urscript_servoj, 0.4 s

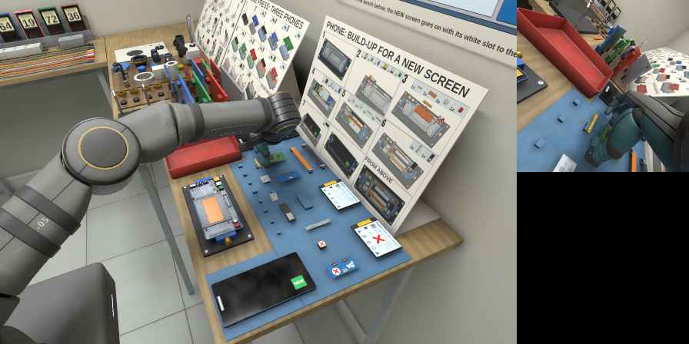R joints 135 -71 130 48 87 71 -89, 552 341 15, 0 0 -100, 6 100 0, 26, tips 13 12 91, 13 66 92, 5 36 62. Torso joints 475. Base. Camera 336 -221 508, 26 70 -66, 92 -39 -5
servoj([2.3558, -1.2467, 2.2678, 0.8420, 1.5138, 1.2452, -1.5537])
rq_move(171)
set_thumb([0.013, 0.012, 0.091])
set_index([0.013, 0.066, 0.092])
set_middle([0.005, 0.036, 0.062])
set_torso([0.475])
set_base([0.000, 0.000, 0.0000])

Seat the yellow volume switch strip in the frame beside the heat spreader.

servoj([2.3365, -1.2569, 2.2773, 0.8702, 1.5241, 1.2243, -1.5814])
set_base([0.000, 0.000, -0.0001])
